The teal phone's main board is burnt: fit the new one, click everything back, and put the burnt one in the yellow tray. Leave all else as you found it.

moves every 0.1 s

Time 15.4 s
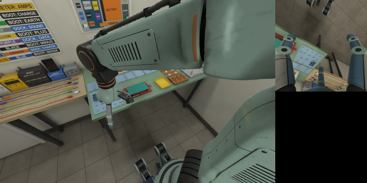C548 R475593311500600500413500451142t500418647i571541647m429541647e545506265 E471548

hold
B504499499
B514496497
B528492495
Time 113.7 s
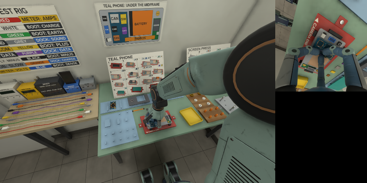C546 R526640326501600499475501597012t500486633i511507633m487507633e543512272 E486546

R499503500
R500503500
R500503499
hold
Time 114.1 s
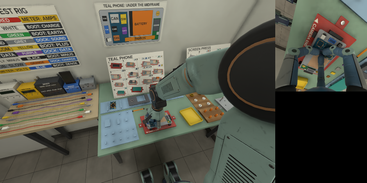C546 R526641326502600499475502597012t500486633i511506633m487507633e543513274 E486546

R499502500
R498501500
R499501501500499500500
R500501502
R501501502
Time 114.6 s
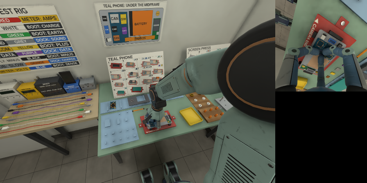C546 R526641326502600499474502597012t500486633i511506632m487507633e543513274 E486546

R502501500500501500500
R501501499
R500501498500501500500
R499501499
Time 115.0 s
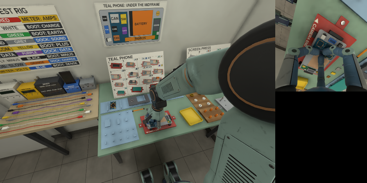C546 R526641326502600499475502597012t500486633i512507633m487507633e543513273 E486546

R498501500500499500500
R499501501
R500501501
hold
hold
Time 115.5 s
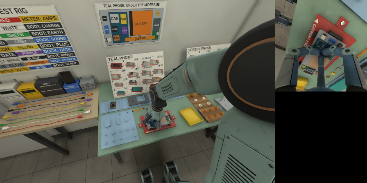C546 R526641326502600499475502597012t500486633i511506633m487507633e543513274 E486546

Rt500503498i495497497m505497497
Rt500500499i499500500m501500500
Rt500498500i502501500m498501500
Rt500496500i504502500m496502500
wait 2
R500500500i504502501
Ri504502502m498501501
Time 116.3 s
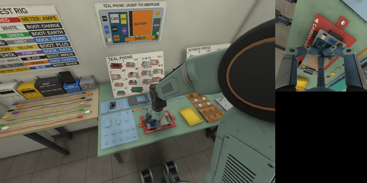C546 R526642326502600499475502597017t500482633i513507631m485508632e543513274 E486546

R500499500i504502502m498501501
R500497500i503502502m499501501
R500494500
R500490500i500501500m501500500
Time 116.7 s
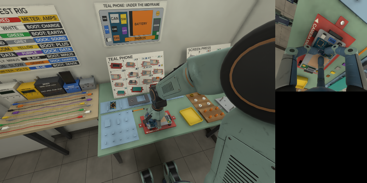C546 R526641326502600499475502597021t500482633i516509633m483509633e543513273 E486546

R500491500i499500500
R500496500i499499499
R500499500
Rt500501500
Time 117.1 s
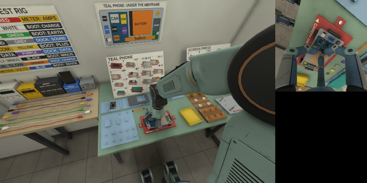C546 R526638326502600499475502597021t500482633i516509633m484509633e544512271 E486546

hold
hold
R501495501
R502490504500502500500
R509491514500506500500
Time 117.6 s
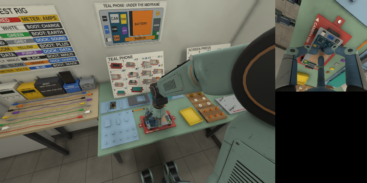C546 R527635327502600499476502597020t500483633i516509632m484509633e544511270 E486546

R516495524500510500500
R520498530500514500500
R521499532501517500500
R522500533501518500500
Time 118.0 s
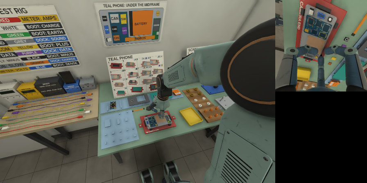C546 R535634339501600499496501600020t500483633i516509632m484509633e545514276 E486546

R522501533501517500500
R523501534501518500500
R522502532501517500500
R519510528501512500500
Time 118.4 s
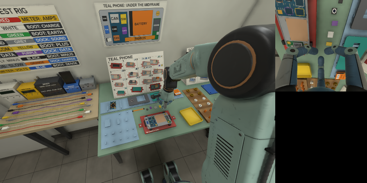C546 R543634352500600499519501598020t500483633i516509632m484509633e547519286 E486546

R515518522501506500500
R508519512501503500500
R502515503
R500508500
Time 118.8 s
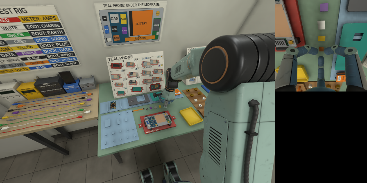C546 R548642360500600499529501596020t500483633i516509632m484509633e548524293 E486546

hold
hold
hold
hold
R500505501500498500500
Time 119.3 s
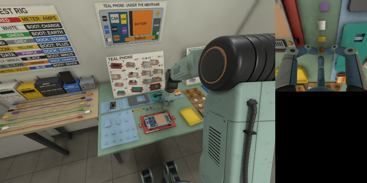C546 R548642360500600500528500596020t500483633i516509632m484509633e548524294 E486546

R500510501500497500500
R500510501
R499507500
R500504500
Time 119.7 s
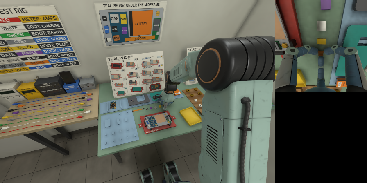C546 R548646360500600500526500597020t500483633i516509632m484509633e548526296 E486546

hold
R500500500
hold
Rt500505500i496498500m505497499
R500501500
Rt500505500i496498500
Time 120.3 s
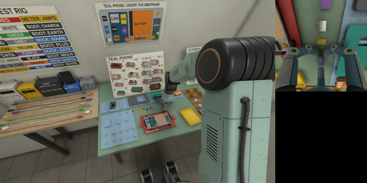C546 R548646360500600500526500597014t500486633i514508633m487507633e548526296 E486546

Rt500499500m501500500
Rt500502498i497498498m504498498
Rt500503497i495497496m505497496
hold
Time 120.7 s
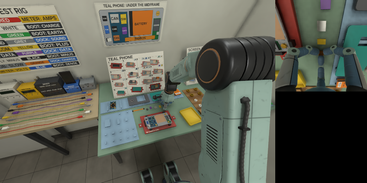C546 R548646360500600500526500597013t500486633i513507633m487507633e548526296 E486546

hold
Rt500504497m506497496
R500500500t500505497i494497496
R500495500i493497496m507496496
R499487499t500506496i492496495m508495495
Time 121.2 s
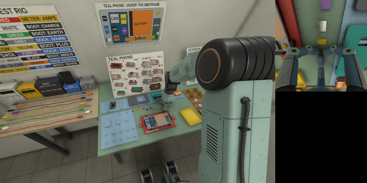C546 R548646360500600500526500597013t500486633i513507632m487507632e548525296 E486546

R496478494t500505497i494497496m506496496
R491473487500499500500
R482478475500498500500
R475488464500498500500
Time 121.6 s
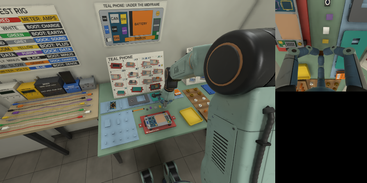C546 R544636354500600500525500597013t500486633i513507632m487507633e547519286 E486546

R471495458500498500500
R470499457500498500500
R469500456499498500500t500506496i492496495m508495494
R471500458499498500500m509495494
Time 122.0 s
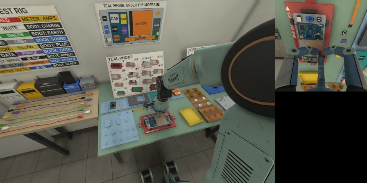C546 R531635335501600501522499598013t500486633i513507632m487507633e545513273 E486546

R474502463t500507495i491495494m509495493
R479504470
R486510481
R494514492t500506496i492496495m508495495
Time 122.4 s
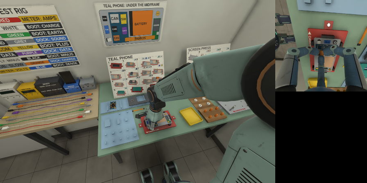C546 R522637322501600501520499598013t500486633i513507632m488507632e544511268 E486546

R498512498i493497495m507495495
R500508499t500505497i493498496m506496496
hold
hold
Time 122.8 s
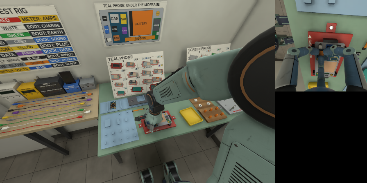C546 R521641321501600500521500598013t500486633i513507632m487507633e543512270 E486546

hold
Rt500502498i497499498m503498498
Rt500499500i500499500m501500500
Rt500498500i502501500m498501500
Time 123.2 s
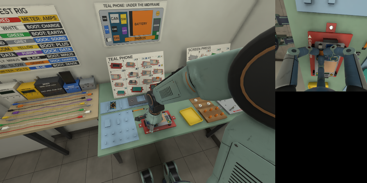C546 R521641321500600500521500598013t500485633i513507632m488507633e543512270 E486546

Rt500498500
Rt500498500i501501500
hold
R500499500
R500496500i500501500
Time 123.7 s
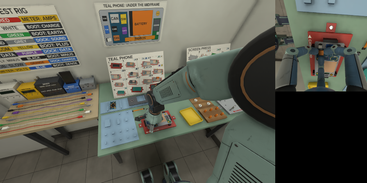C546 R521641321500600500521500598017t500483633i515508632m486508633e543512270 E486546

R500496500
R500498500
hold
hold
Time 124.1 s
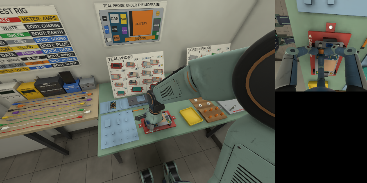C546 R521639321500600500521500598018t500483633i515509632m486508633e543511269 E486546

R500499500500503500500t500505500i496498500m504498500
R500499500500506500500
R500500500500505500500t500505500i496498500m504497500
Rt500505500i496497500m505497500
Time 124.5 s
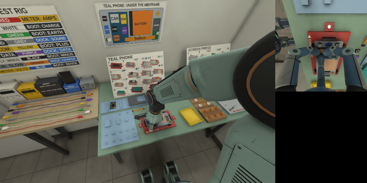C546 R521639321500600500527500596009t500488633i511507632m489506633e544511269 E486546

Rt500505500i496497500
R500501500t500505500i496497500m505498500
R500502500t500505500i496498500m505497500
R500503500i496498500
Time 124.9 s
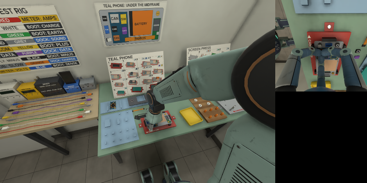C546 R521640321500600500527500596000t500493634i508504633m493504634e543511269 E486546

R501506500t500502498i497499498m503498497
R501509500t500504497i496497497m505497496
R500512500t500506496i493496495m507496495
R500514500t500508496i491495494m509494494
